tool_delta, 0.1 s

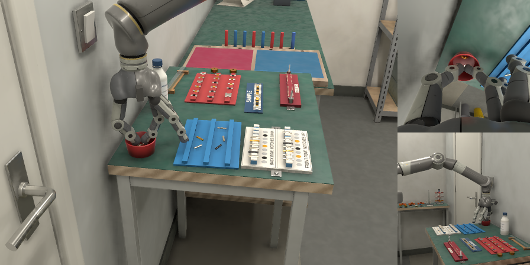R -143 492 865, 0 100 0, 96 0 28, 0, tips 0 -12 176, 30 100 173, 0 11 178, -30 100 174. Base. Camera 536, 0 49 87, 100 1 0

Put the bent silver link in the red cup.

R500500500t500498499i500517490m500500499r500517490 B500500500
